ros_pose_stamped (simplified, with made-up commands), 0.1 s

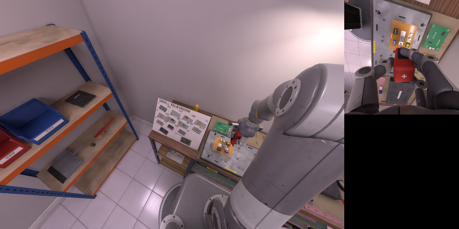R 496 -20 1081, 5 -4 -100, 98 20 4, 35, tips 0 -27 174, 30 4 177, 0 31 177, -30 2 177. Base. Head 28 52. Camera 6 192 1742, 54 29 -79, 47 -88 0
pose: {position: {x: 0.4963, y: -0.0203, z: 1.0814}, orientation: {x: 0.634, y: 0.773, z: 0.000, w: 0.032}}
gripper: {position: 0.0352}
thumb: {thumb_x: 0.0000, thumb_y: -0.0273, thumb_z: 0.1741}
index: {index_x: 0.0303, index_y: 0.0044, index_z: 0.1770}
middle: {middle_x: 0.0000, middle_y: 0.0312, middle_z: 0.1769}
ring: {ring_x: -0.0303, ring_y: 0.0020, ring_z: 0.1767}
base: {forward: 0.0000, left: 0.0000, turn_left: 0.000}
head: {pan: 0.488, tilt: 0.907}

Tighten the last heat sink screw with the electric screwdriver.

pose: {position: {x: 0.4962, y: -0.0203, z: 1.0776}, orientation: {x: 0.633, y: 0.773, z: -0.001, w: 0.032}}
gripper: {position: 0.0205}
thumb: {thumb_x: 0.0000, thumb_y: -0.0027, thumb_z: 0.1645}
index: {index_x: 0.0303, index_y: 0.0026, index_z: 0.1763}
middle: {middle_x: 0.0000, middle_y: 0.0035, middle_z: 0.1668}
ring: {ring_x: -0.0303, ring_y: -0.0031, ring_z: 0.1746}
head: {pan: 0.485, tilt: 0.907}
